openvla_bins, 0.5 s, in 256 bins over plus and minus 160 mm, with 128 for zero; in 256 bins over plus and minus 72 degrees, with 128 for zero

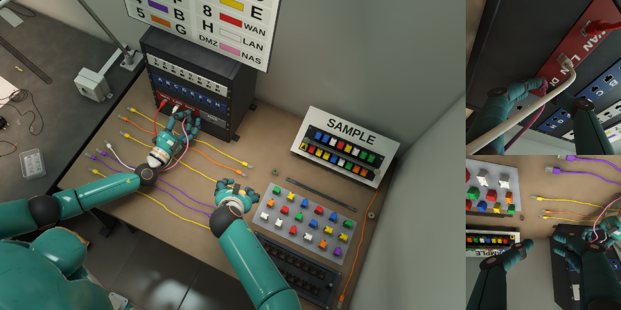R 15 90 1038, 13 -22 97, -97 -23 7, 31, tips 0 -25 146, 12 24 147, -12 23 147. L -141 -128 1233, 53 -81 27, -49 -55 -68, 12, tips 0 8 145, 12 -10 141, -12 -33 147. Base. Camera 1171, 3 -43 -90

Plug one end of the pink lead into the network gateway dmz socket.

128 128 128 128 128 128 63 128 128 128 128 128 128 128 128 128 125 136 124 128 128 128 0 128 128 128 128 128 128 128 128 128 128 128 128
